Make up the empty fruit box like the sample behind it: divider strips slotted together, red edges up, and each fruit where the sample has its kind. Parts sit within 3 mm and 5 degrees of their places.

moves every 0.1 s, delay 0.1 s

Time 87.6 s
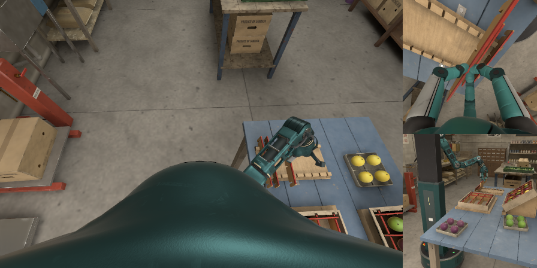C563 R592683316501600501400501506000t500489652i506504650m494504651e527638272

R513499435500530500500i480486484m521486483
R512501434499530500500i480486484m521485483
R512500434499530501500i480486484m521485483
R512500435499530501500i480486484m520485483
R512501435499530500500i480486484m520485483
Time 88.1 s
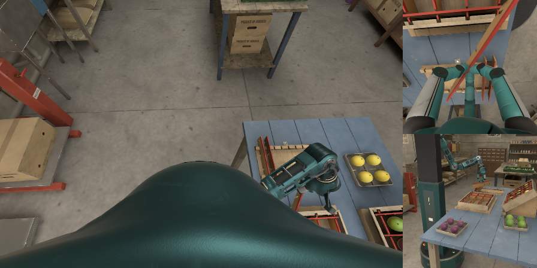C563 R598681281500600501419499558000t500489652i506504650m494504651e528641261

R513501435499530500500i481486484m520485483
R513500435499529500500i481485484m520484483
R513500435499529500500i481485484m520484483
R512501436499529500500i481485484m520484483
R511502441499528500500t500523485i481485484m519484483
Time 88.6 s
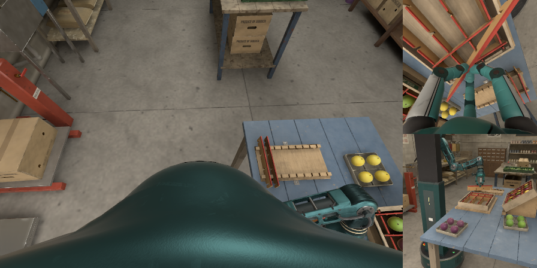C563 R604682245500600501462499593000t500489652i506504650m494504651e534640251

R509506449499525500500i481485484m519484483
R506514467499516500500i481485484m519483483
R503519485499506500500i482484484m519483483
R501513496i482484485m519483484
Rt500524485i482484485m518483484
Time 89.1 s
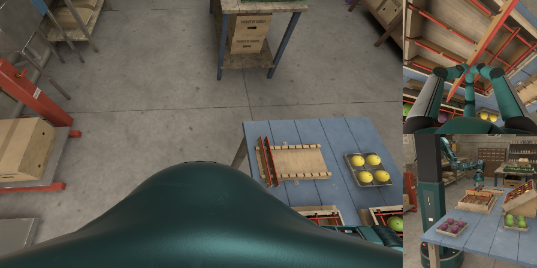C562 R608687223500600501498499600000t500489652i506504650m494504651e542636243

Ri482484485m518483484
R499500500i482484485m518483484
Ri482484485m518483484
R500502501499500498500i482484485m518483484
R500505503498500497500i483484485m518483484
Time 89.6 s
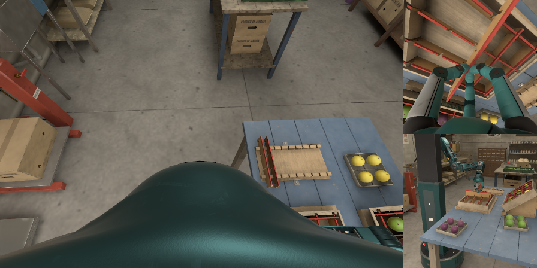C563 R608688222500600500497500600000t500489652i506504650m494504651e542636243

R500507503498499498500i483484485m518483484
R500508501i483484485m517483484
R499510500i483484486m517483485
R499511500i483484486m517483485
R500514500500500502500i483484486m517482485
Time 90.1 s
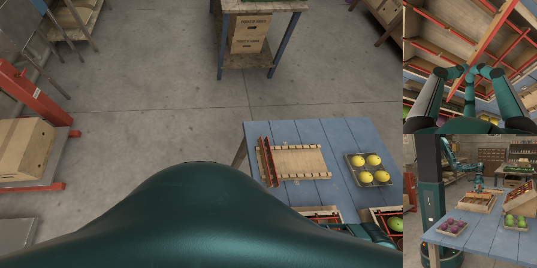C563 R608692223503600498497502600000t500489652i506504650m494504651e540637244

R501517500500500503500i483484486m517482485
R501519500i484484486m517482485
R500519500t500524484i484484486m516482485
R500516500i484484486m516482485
R500512500i484484486m516482485
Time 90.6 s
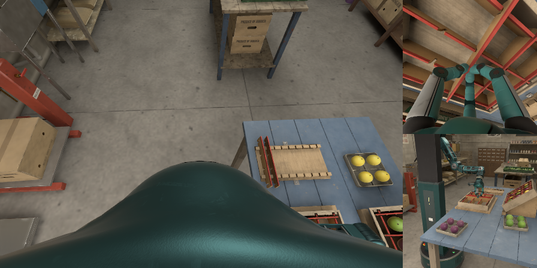C563 R608702223500600498497502600000t500489652i506504650m494504651e542636244

R500506500i484484486m516482485
R499502500i484484486m516482485
Rt500525484i485483486m516482485
Ri485483486m516482485
Rt500519489i487489491m512486490
Rt500507497i496495497m504495497
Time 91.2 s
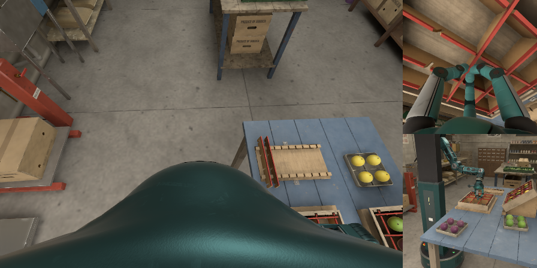C563 R608705223500600498497502600000t500489652i506504650m494504651e542636244

Rt500499500i501500500m499500500
Rt500499500
Rt500499500i502501500m499501500
Rt500499499i502501500m498501500
Rt500497499i504502500m496502500
Rt500497499
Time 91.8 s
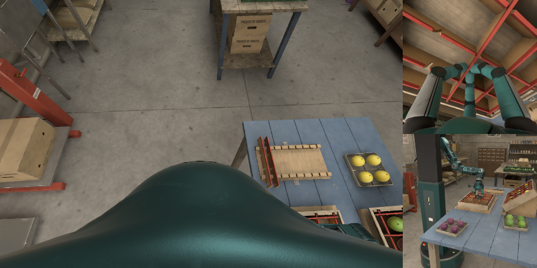C563 R608705223500600498497502600006t500485653i509505651m492505651e542636244

hold
Ri503501501m497502500
R501497500m497502501
R501486500i503502502
R500473503500499500500t500500501m498501501
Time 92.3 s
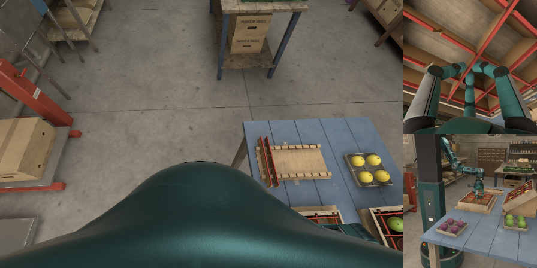C563 R608704223500600498497502600015t500483652i513507651m487508652e542636244

R495467516500493501500
R490468531500486501500
R486480546500479501500
R484493557500474501500
R483500562501472501500
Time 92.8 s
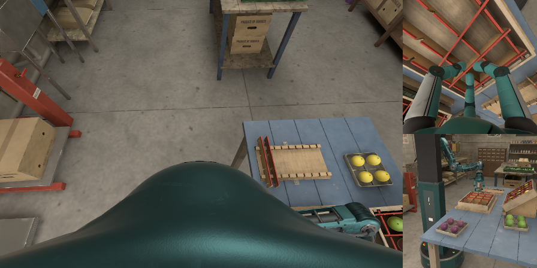C563 R604690239500600498472502596017t500483653i514508653m486508652e535639248

R483501561501472500500
R483500560501472500500
R483500560501472501500
R483500560501472501500
R483500561501472501500
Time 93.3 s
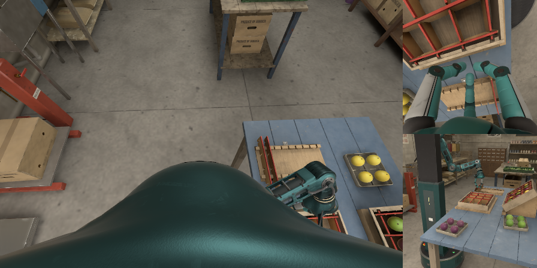C563 R595690272500600498427501568017t500483653i514508653m486508652e524643257

R483500562502472500500
R484500561502472500500
R484500560501472500500
R484501559501473500500
R485505551502476501500
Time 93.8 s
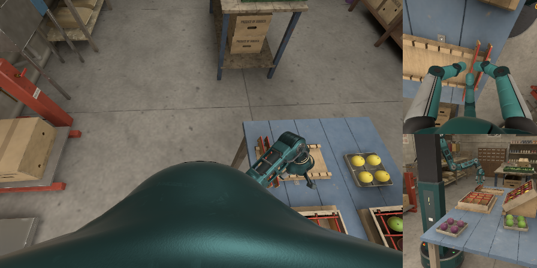C563 R586690306500600499402501522017t500483653i514508653m486508652e521642265

R489510541502480501500
R494517525501488500500
R497520511
R499514502
hold
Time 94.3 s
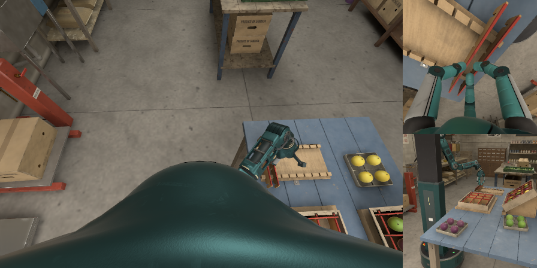C563 R582698322500600499400500497017t500483653i514508653m486508652e521640271

R500500499
hold
R500501500t500498500i502501500m498501500
R500507500t500497500i503502500m497502500
R500512501
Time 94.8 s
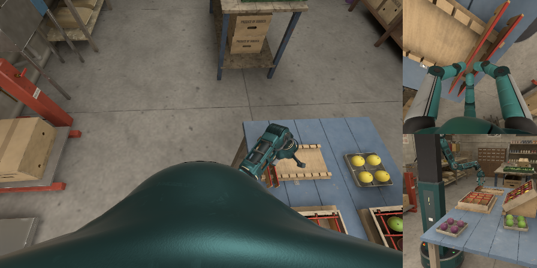C563 R582699322500600500400500497019t500482653i515509653m485509652e521641271

R500513501
R500511500
R500507500
hold
hold
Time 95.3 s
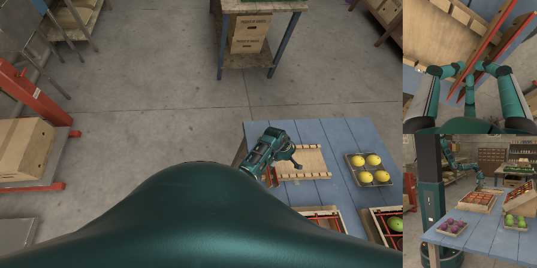C563 R582704322500600500400500497023t500480653i517510653m483510652e521640272

hold
Rt500506500i495497500m504498500
hold
Rt500506500i495497500m504498500
Rt500506500i495497500m504498500
Rt500506500i495497500m504498500
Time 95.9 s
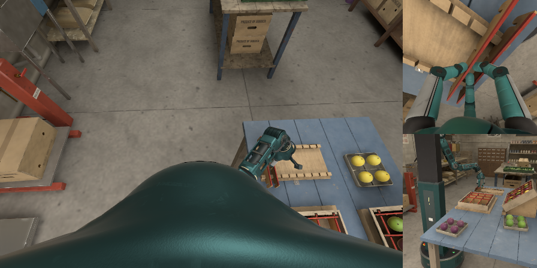C563 R582704322500600500400500497013t500486653i513507653m486508652e521640272

Rt500506500i495497500m504498500
Rt500500499i499500499m505497500
Rm505497500
Rm506497499
Rt500506497i494496497m505497497
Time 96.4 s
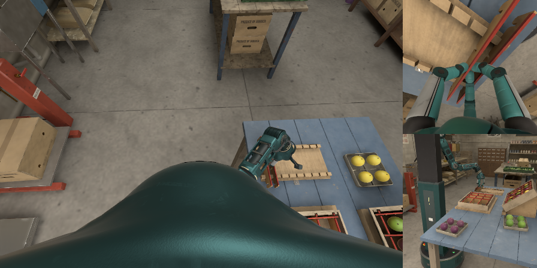C563 R582704322500600500400500497007t500487653i511506653m491505654e521640272

Rt500516493i483490491m515492490
Rt500523488i475486483m523487482
R500493500t500525485i475486481m525485479
R500481500m524486480
R500466499t500524486i477486482m523486481
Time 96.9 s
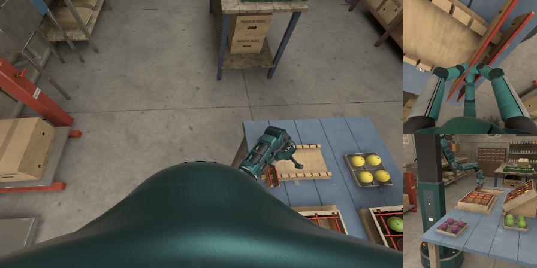C563 R582702322500600500400500497000t500489653i506504651m494504651e521640272

R500453497i478486482m523486482
R504454485500505500500
R509469464500514501500i478486482m522485482
R512485448500521501500i478486482m522485482
R514495441499523501500t500524485i478486482m522485482
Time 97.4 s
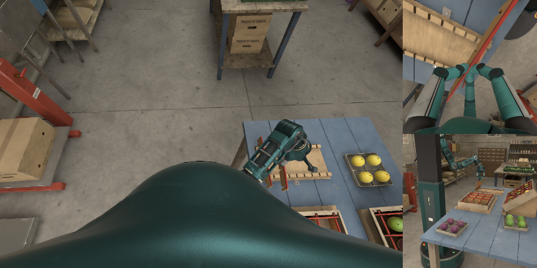C563 R585682311500600501401500511000t500489653i506504651m494504651e522641269

R515499439499523500500i478485482m522485482
R515500440499523500500i478485482m522485482
R514501440499524500500i478485482m521485482
R515501441499524500500i478485482m521484482
R515500440499523500500i478485482m521484482
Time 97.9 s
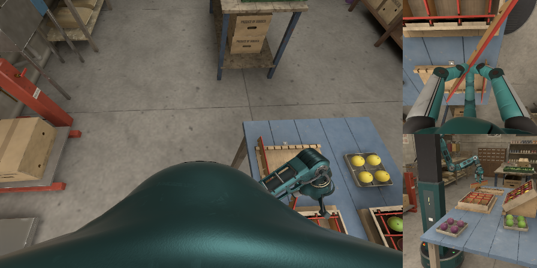C563 R592681278500600501415499553000t500489653i506503651m494504651e521644258

R515500440499523500500i478485481m521484482
R515500440499523500500i479484481m521484482
R515500440499523500500i479484481m521484482
R514500440499523500500i479484482m520484483
R515500441499523500500i479484482m520483483
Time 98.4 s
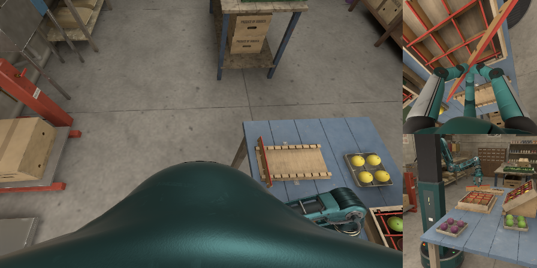C563 R600681245500600501446499584000t500489653i506503651m494504651e527643250

R515500441499523500500i479484482m520483483
R515500440499523500500i479484482m520483483
R513502443499522500500i479483482m520483483
R512505450499521500500i479483482m520483483
R509510464499516500500i479483482m519483483
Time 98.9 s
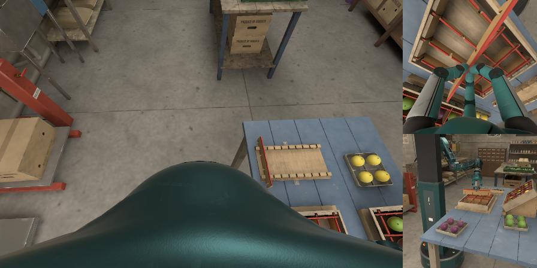C563 R607682213499600501487499599000t500489653i506503651m494504651e539637240

R505516480i480483482m519483483
R502516493499501499500i480483482m519483483
R500508499i480483482m519483483
Ri480483482m519483483
Ri480483482m519482483
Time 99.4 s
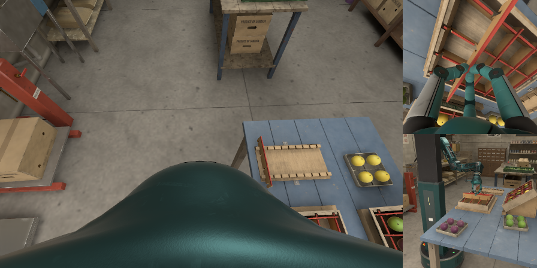C563 R609688204500600500497500600000t500489653i506503651m494504651e544634235

Ri480483482m519482483
R500501501499500499500t500525484i480483482m518482483
R500503502498501498500i480483482m518482483
R500505503497501498500i480483483m518482484
R500507502i481483483m518482484
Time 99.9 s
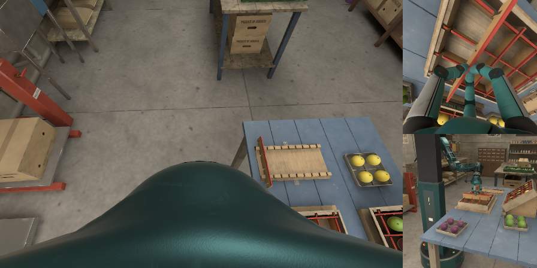C563 R609689205502600498498502600000t500489653i506503651m494504651e542635236

R499509501i481483482m518482484
R498510500i481483482m518482484
R499512500500500501500i481483483m517482484
R501515500500500502500i481483483m517482484
R501518500500500503500i481483483m517482484
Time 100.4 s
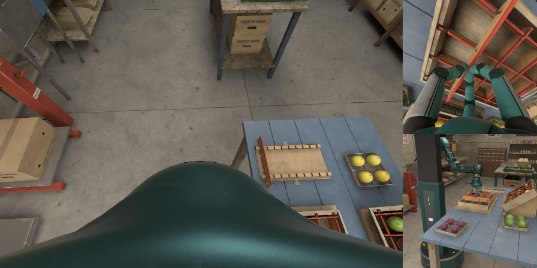C563 R608695205501600497498503600000t500489653i506503651m494504651e542635237

R501520500i481483483m517482484
R500518500i481482483m517482485
R500514500i482482483m517482485
R500509500i482482483m517482485
Ri482482483m516482485
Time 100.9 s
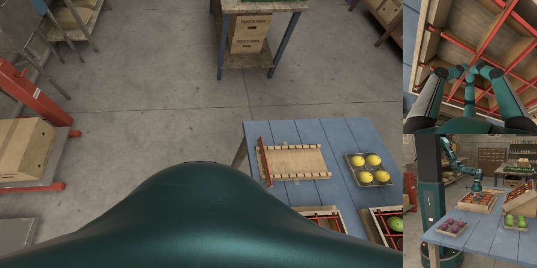C563 R608704205499600497498503600000t500489653i506503651m494504651e545633236

R500501500i482482483m516482485
Ri482482483m516481485
Ri482482484m516481485
Rt500513493i490491493m509491494
Rt500501500i499500500m501500500
Rt500499500i501500500m499500500
Rt500499500i501501500m499501500
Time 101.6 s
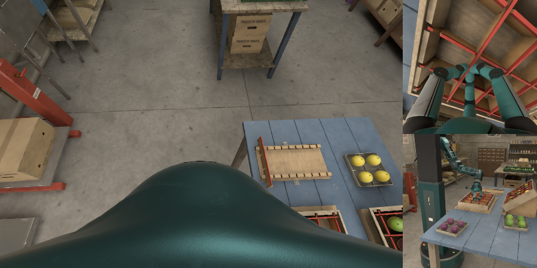C563 R609705205499600497498503600002t500488653i507504651m493504652e545633236

Rt500499499i502501499m498501499
Rt500498499i502501499m498501499
Rt500496499i506504500m493504500
Rt500496499i506504501m493504501
Rt500498500m495503501
hold
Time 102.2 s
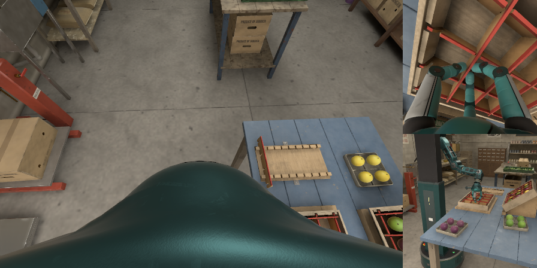C563 R608705205499600497498503600014t500483652i512507651m487507652e545633236

R500492500t500501500i501501501
R500478500
R497469510500496500500
R491467527500489500500
R485475543500483501500
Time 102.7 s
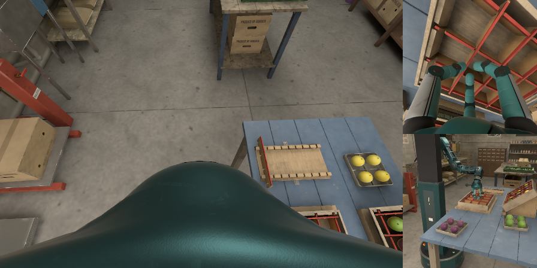C563 R608697207499600497496503600018t500483652i515509652m485508652e542635238

R481488555501479501500
R480498562501476501500
R480501563501475501500
R480501562501476501500
R480500561501476501500
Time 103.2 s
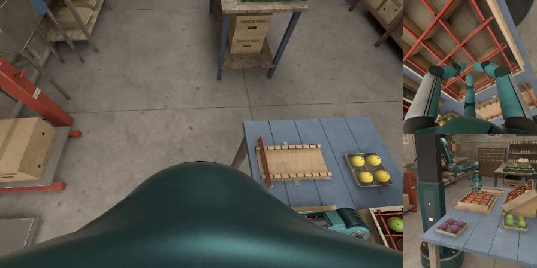C563 R599690236500600497457503590017t500483652i515509652m485508652e527643248

R480500562502475501500
R480501563502475501500
R480501563501475501500
R480501563501476500500
R480500562502476500500
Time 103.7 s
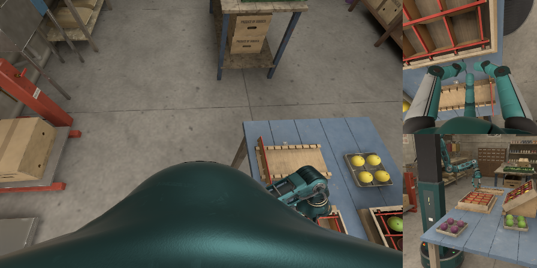C563 R589690270500600498421501562018t500483652i515509652m485508652e517645254

R480500562502475501500
R480500563502475501500
R480500563502476500500
R481503559501477500500
R484508551501478500500
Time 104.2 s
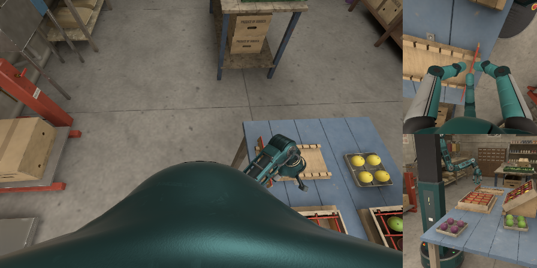C563 R578690304500600499402500520018t500483652i515509652m485508652e515644262

R488514537501484501500
R494520520
R498518508
hold
hold
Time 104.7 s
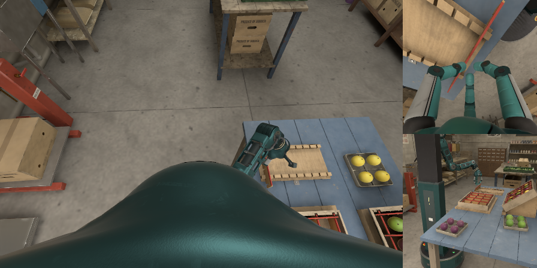C563 R573698321499600499400499498018t500483652i515509652m485508652e516643268

R500500499
hold
R501504500t500497500i503502500m497502500
R504509502
R504513502
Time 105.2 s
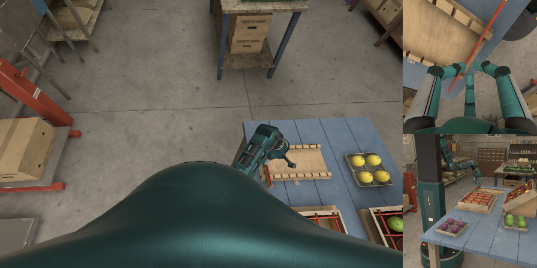C563 R573699321500600500400500498018t500482652i515509652m485509652e516643268

R502513501
R500510500
hold
hold
hold
